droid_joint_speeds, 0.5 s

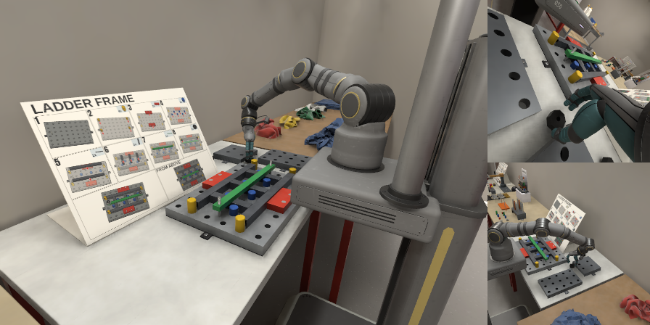R joints 39 71 24 55 1 85 -140, 477 -152 18, 0 0 -100, -43 90 0, 45, tips 13 10 104, 20 68 106, 6 68 106. Torso joints 590. Base. Camera -10 747 388, 46 -81 -37, -86 -51 3

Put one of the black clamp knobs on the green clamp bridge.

[-0.02, 0.12, -0.02, -0.06, -0.02, -0.05, -0.03, 0.44, 0.000, 0.000, 0.000, 0.000, 0.000, 0.000, 0.000, 0.000, 0.000, 0.000, 0.000, 0.000, 0.000]
